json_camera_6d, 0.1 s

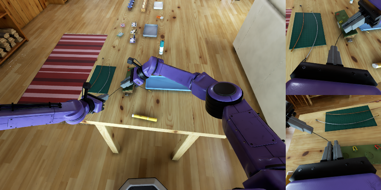R -104 -59 773, -77 37 52, 2 -80 60, 9. L -190 10 727, 35 -26 90, 90 35 -25, 0. Camera 634, 0 -59 -81
{"right": {"position": [-0.104, -0.059, 0.773], "rotation": [-0.641, -0.470, -0.607, 0.023, -0.802, 0.597], "gripper": 0.009}, "left": {"position": [-0.190, 0.010, 0.727], "rotation": [0.253, -0.899, -0.357, 0.900, 0.354, -0.254], "gripper": 0.000}}

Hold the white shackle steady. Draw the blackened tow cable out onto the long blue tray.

{"right": {"position": [-0.104, -0.060, 0.774], "rotation": [-0.641, -0.469, -0.607, 0.024, -0.803, 0.595], "gripper": 0.006}, "left": {"position": [-0.231, -0.005, 0.723], "rotation": [0.293, -0.881, -0.372, 0.859, 0.413, -0.303], "gripper": 0.000}}
